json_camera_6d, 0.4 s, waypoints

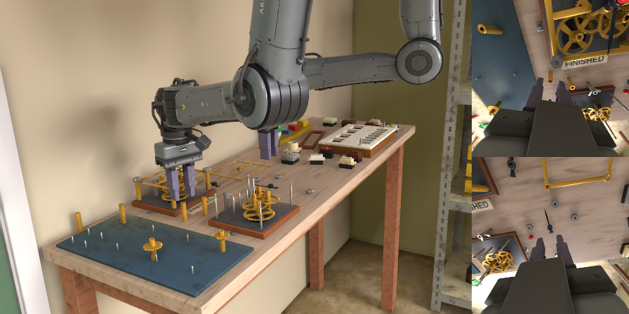R 88 -10 1248, 6 95 29, 56 -27 78, 26. L -123 81 1079, 5 95 30, 81 -21 54, 29. Base. Camera 455, -6 -95 -30
{"right": {"position": [0.088, -0.010, 1.248], "rotation": [-0.829, -0.119, 0.547, 0.557, -0.275, 0.784], "gripper": 0.026}, "left": {"position": [-0.123, 0.081, 1.079], "rotation": [-0.579, -0.212, 0.787, 0.814, -0.214, 0.541], "gripper": 0.029}, "base": [0.000, 0.000, 0.000]}

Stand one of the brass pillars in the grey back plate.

{"right": {"position": [0.088, -0.010, 1.248], "rotation": [-0.829, -0.119, 0.547, 0.557, -0.275, 0.784], "gripper": 0.026}, "left": {"position": [-0.122, 0.105, 1.087], "rotation": [-0.579, -0.211, 0.788, 0.814, -0.213, 0.541], "gripper": 0.029}, "base": [0.000, 0.000, 0.000]}
